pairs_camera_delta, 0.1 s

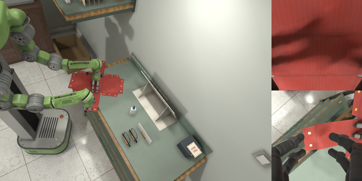R -352 109 1367, -12 30 94, 11 -94 32, 47, tips 18 -32 147, 18 32 147, -18 32 147, -18 -32 147. L -344 -63 1576, -14 57 81, 6 -81 58, 126, tips 18 102 127, 18 -101 129, -18 -101 129, -18 100 130. Base. Camera 2108, 15 -57 -81

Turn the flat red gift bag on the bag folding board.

R: position x=+1 y=+0 z=+1 rotation rx=-0.1 ry=+0.0 rz=+0.0 grip=+1 thumb thumb_x=+0 thumb_y=+0 thumb_z=+0 index index_x=+0 index_y=+0 index_z=+0 middle middle_x=+0 middle_y=+0 middle_z=+0 ring ring_x=+0 ring_y=+0 ring_z=+0 | L: position x=-5 y=-3 z=+9 rotation rx=-0.4 ry=+1.7 rz=+3.4 thumb thumb_x=+0 thumb_y=-1 thumb_z=+0 index index_x=+0 index_y=+0 index_z=+0 middle middle_x=+0 middle_y=+0 middle_z=+0 ring ring_x=+0 ring_y=+2 ring_z=-1 | base forward=+0 left=+0 turn_left=+0.0
